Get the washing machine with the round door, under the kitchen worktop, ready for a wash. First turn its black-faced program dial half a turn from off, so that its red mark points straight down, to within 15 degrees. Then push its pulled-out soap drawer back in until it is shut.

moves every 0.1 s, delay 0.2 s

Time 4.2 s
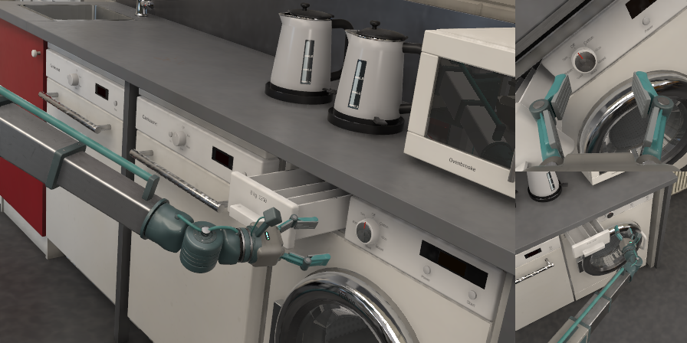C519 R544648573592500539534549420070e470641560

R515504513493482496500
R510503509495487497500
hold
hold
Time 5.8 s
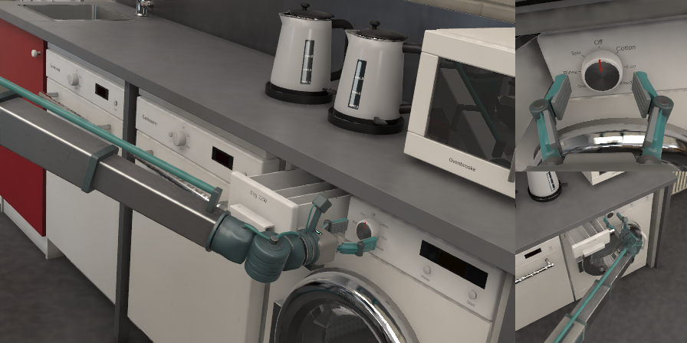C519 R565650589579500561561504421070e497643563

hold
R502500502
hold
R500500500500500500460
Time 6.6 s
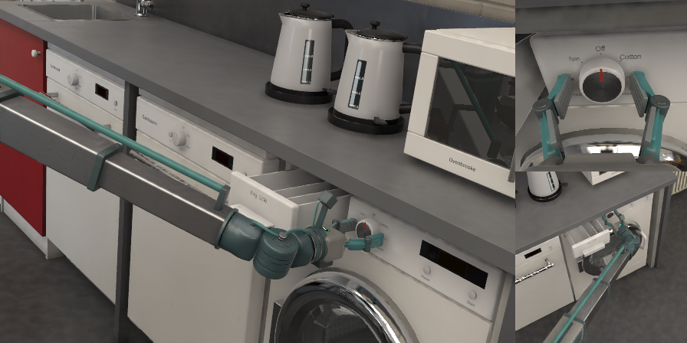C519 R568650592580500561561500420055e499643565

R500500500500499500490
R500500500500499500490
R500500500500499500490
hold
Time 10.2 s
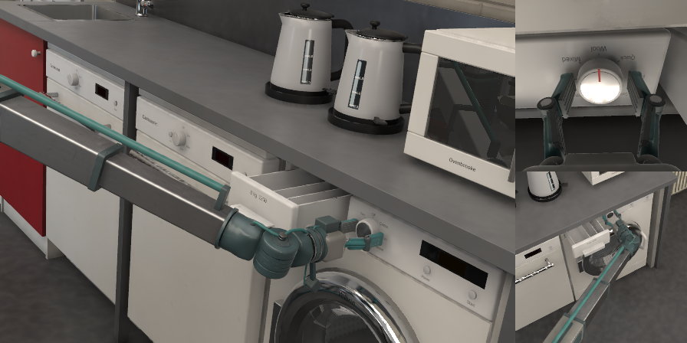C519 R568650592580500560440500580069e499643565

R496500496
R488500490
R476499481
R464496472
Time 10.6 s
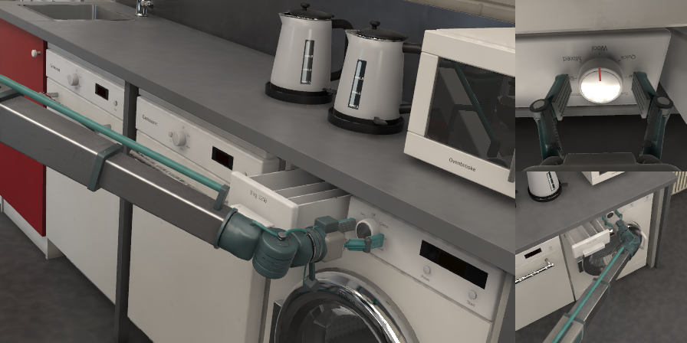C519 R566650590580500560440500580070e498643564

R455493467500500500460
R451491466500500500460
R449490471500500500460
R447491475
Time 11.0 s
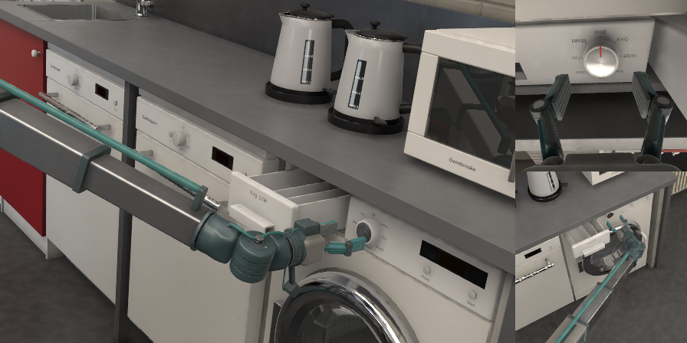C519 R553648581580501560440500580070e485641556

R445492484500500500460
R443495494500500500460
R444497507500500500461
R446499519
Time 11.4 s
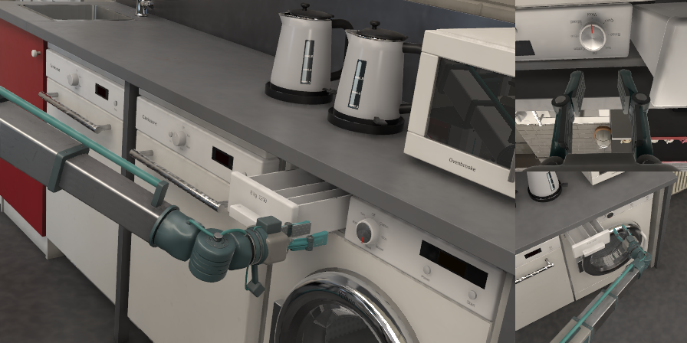C519 R535645575580501560440500580026e468638551

R451500530
R456500539
R463500545
R470500548
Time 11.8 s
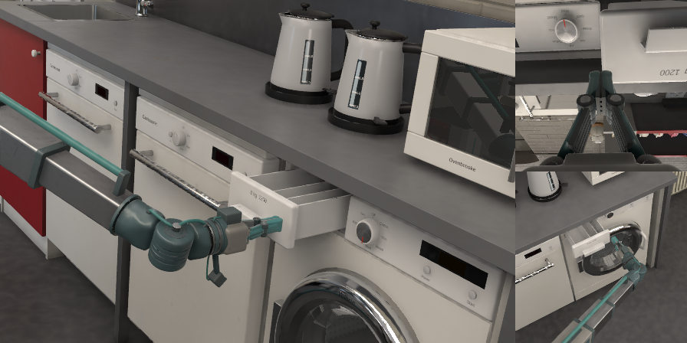C519 R518645583580501559441500580000e451638560

R481500545
R493500540
R501500529
R504500517
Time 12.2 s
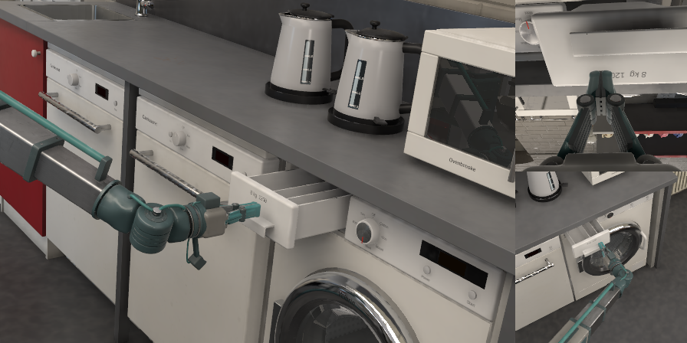C519 R510645598580501559441500580000e443637574

hold
hold
R500500500
hold
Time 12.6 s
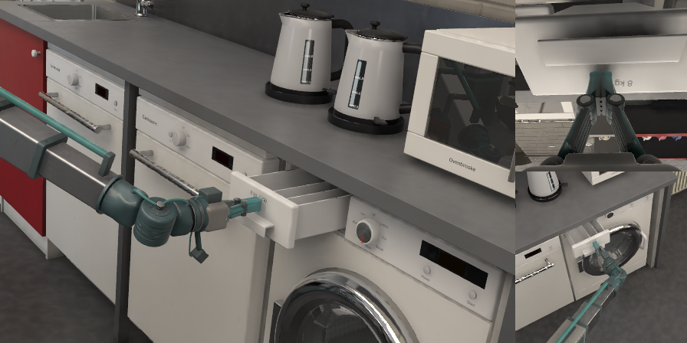C519 R511645603580501559441500580000e444637577

R501500501
R506500505
R513500510
R522500517
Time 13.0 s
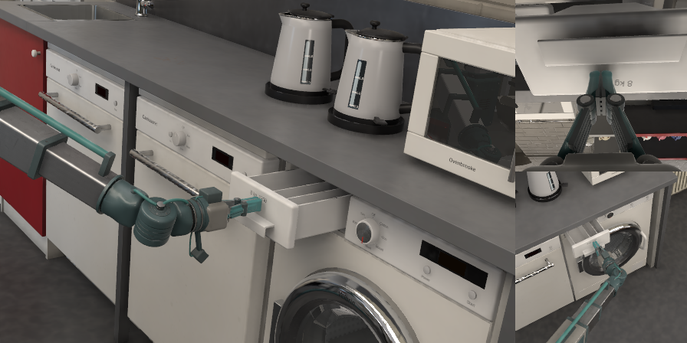C519 R512645603580501560440500580000e444637577

R529500523
R537500529
R541500533
R544500535
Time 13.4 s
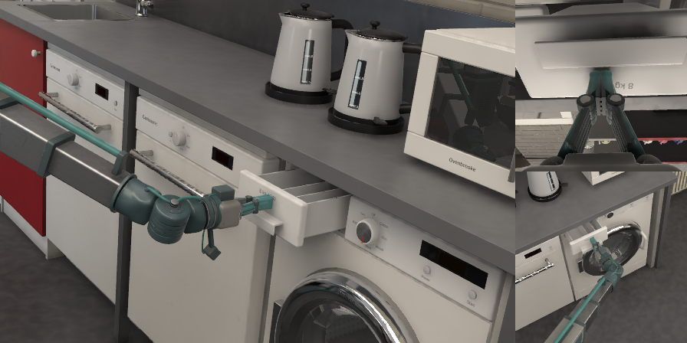C519 R520645609580501560440500580000e452637583

R544500535
R539500532
R532500526
R524500520
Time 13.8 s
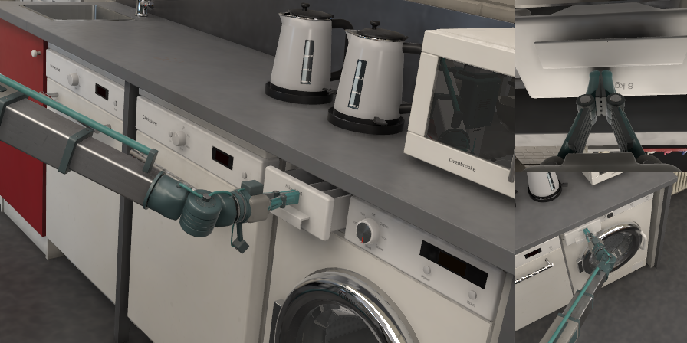C519 R535645621580501560440500580000e466638592

R518500515
R514500512
R511500510
R509500507
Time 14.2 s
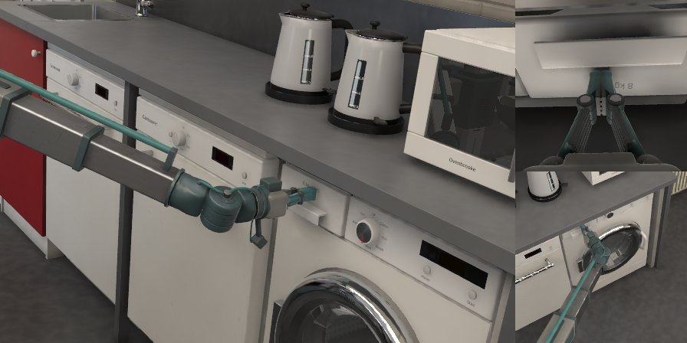C519 R542645626580501560440500580000e473638597

hold
hold
R497500497
R486500489500500500540
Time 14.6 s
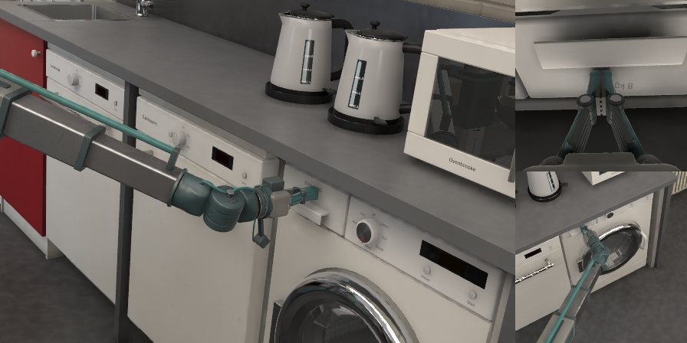C519 R542645626580500560440500580000e473638597

R469500476500500500540
R456500464500500500540
R449500459500500500540
R451500460500500500540
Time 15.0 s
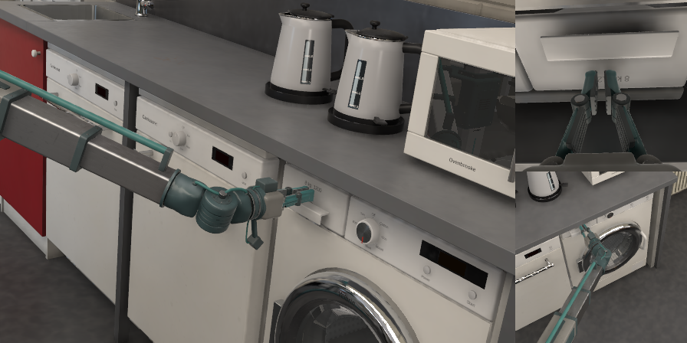C519 R535645621580500560440500580020e466638592

R459500467500500500540
R470500476500500500540
R483501486500500500540
R492501494500499500537
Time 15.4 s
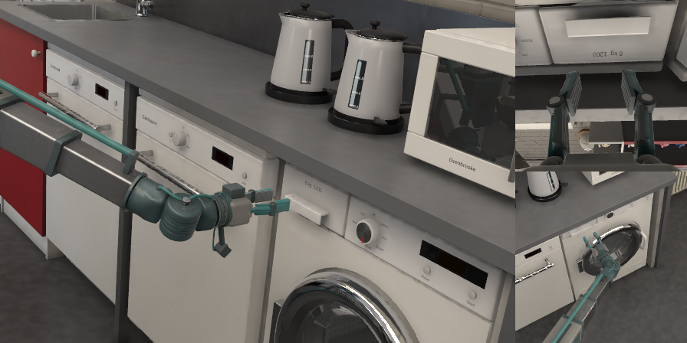C519 R520645609580500559441500580059e452637583

hold
hold
R500500500500500500500
hold
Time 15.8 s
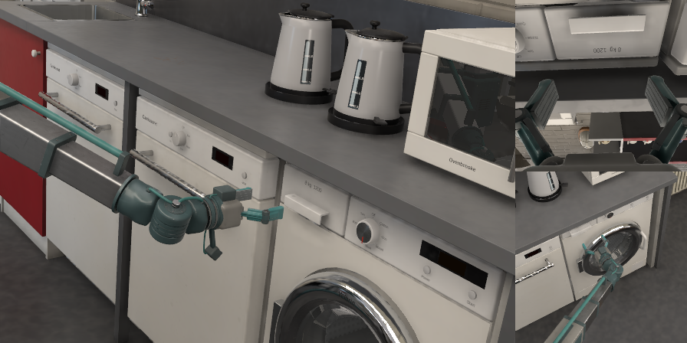C519 R518645608580500560440500580096e450637581

hold
hold
hold
hold
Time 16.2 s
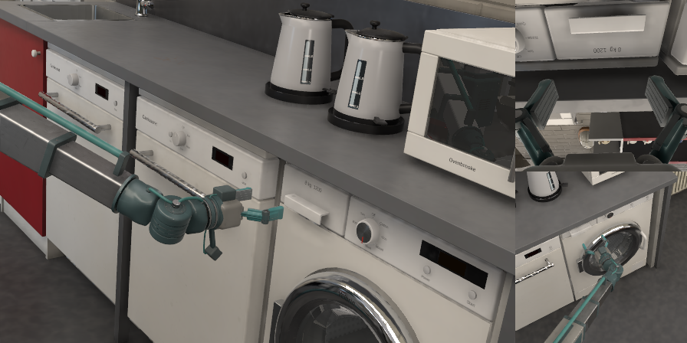C519 R518645608580500560440500580096e450637581

hold
hold
hold
hold
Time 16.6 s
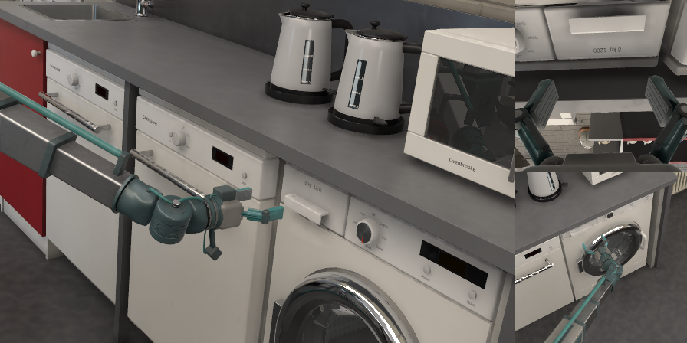C519 R518645608580500560440500580096e450637581

hold
hold
hold
hold
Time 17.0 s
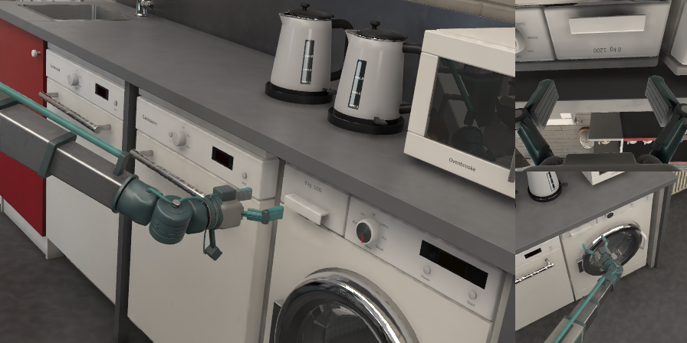C519 R518645608580500560440500580096e450637581

hold
hold
hold
hold
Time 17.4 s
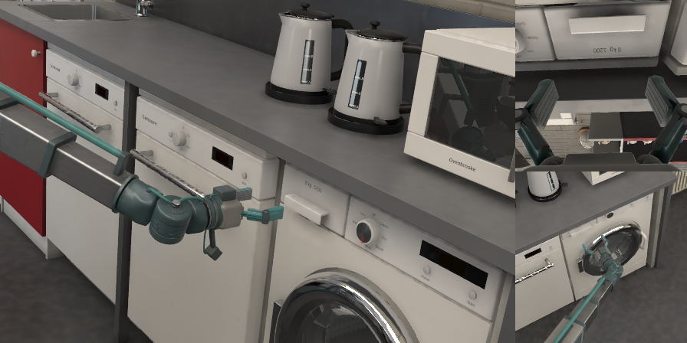C519 R518645608580500560440500580096e450637581

done
